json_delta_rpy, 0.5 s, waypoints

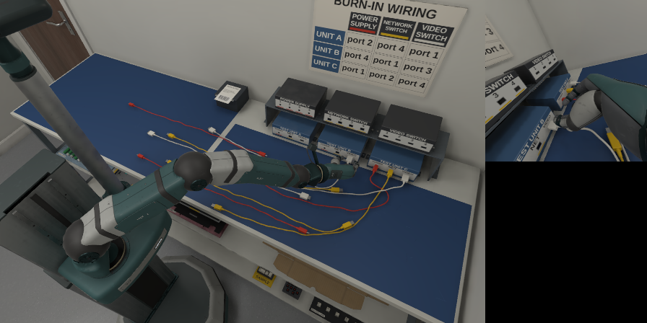R 560 670 953, -1 90 -44, 100 1 -1, 14, tips 15 26 124, 15 68 126, 6 43 74. Base. Camera 638 -45 1819, -37 50 -78, 86 49 -10

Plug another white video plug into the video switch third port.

{"arm": {"position": {"x": -60.9, "y": 10.0, "z": -0.5}, "rotation": {"roll": -5.8, "pitch": -2.0, "yaw": 6.0}, "grip": 0.21, "thumb": {"thumb_x": 0.0, "thumb_y": -4.0, "thumb_z": 0.0}, "index": {"index_x": 0.0, "index_y": 4.0, "index_z": 0.0}, "middle": {"middle_x": -0.4, "middle_y": 0.7, "middle_z": -0.4}}}
